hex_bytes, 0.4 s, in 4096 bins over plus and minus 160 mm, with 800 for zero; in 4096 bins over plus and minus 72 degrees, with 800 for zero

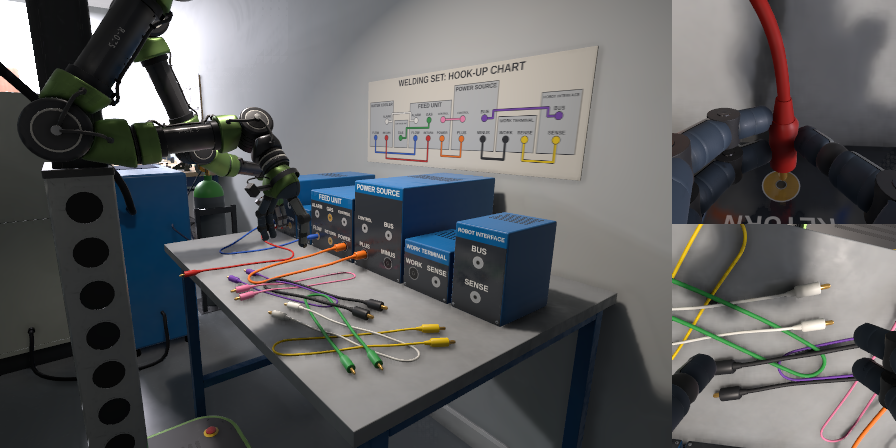R -112 220 840, 4 100 5, -79 0 62, 84, tips 0 -51 146, 12 50 147, -12 50 147. L -233 371 1597, 13 99 8, -52 0 85, 11, tips 0 14 145, 12 -15 146, -12 -13 146. Base. Camera 1230, 0 22 97, 100 0 0

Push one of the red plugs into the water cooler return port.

80080080080080080054B8008008008008008008008008007348078127FF80A811FFF8007F27EE8008107FB800805800800800800
